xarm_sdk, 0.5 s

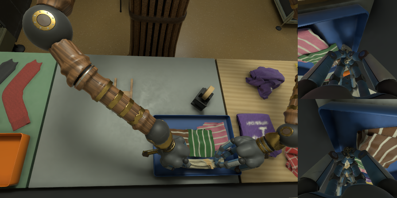R 821 84 56, 31 47 -82, -77 64 7, 2, tips 0 -10 180, 15 2 181, -1 12 180, -13 1 181. L 822 251 70, 28 -55 -79, 80 59 -12, 4, tips 0 12 179, 13 -1 180, 0 -11 181, -14 -1 181. Base. Camera 824 -112 800, -37 7 -93, 1 100 7
right.set_servo_cartesian([820.8, 83.9, 56.3, 175.0, 34.3, -132.4])
right.set_gripper_position(7)
right.move_thumb(0.0, -9.5, 180.4)
right.move_index(14.5, 2.1, 181.0)
right.move_middle(-1.0, 11.6, 180.2)
right.move_ring(-13.3, 0.6, 181.3)
left.set_servo_cartesian([821.5, 251.5, 70.5, -171.6, 37.2, 131.2])
left.set_gripper_position(16)
left.move_thumb(0.0, 11.7, 178.7)
left.move_index(13.0, -0.7, 180.0)
left.move_middle(-0.1, -11.5, 181.0)
left.move_ring(-13.6, -0.5, 180.7)
base.move(0.0, 0.0, 0.0)

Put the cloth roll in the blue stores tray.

right.set_servo_cartesian([820.8, 83.7, 50.9, 175.1, 34.3, -132.4])
right.set_gripper_position(0)
right.move_thumb(0.0, 18.0, 161.7)
right.move_index(-25.0, 0.2, 152.2)
right.move_middle(0.3, -25.6, 152.4)
right.move_ring(27.1, -0.3, 151.9)
left.set_servo_cartesian([821.7, 252.4, 63.5, -171.7, 37.3, 131.2])
left.set_gripper_position(0)
left.move_thumb(0.0, -12.2, 162.6)
left.move_index(-23.4, 0.0, 152.4)
left.move_middle(0.5, 26.8, 151.3)
left.move_ring(25.9, 0.0, 151.8)
base.move(0.0, -0.2, 0.0)
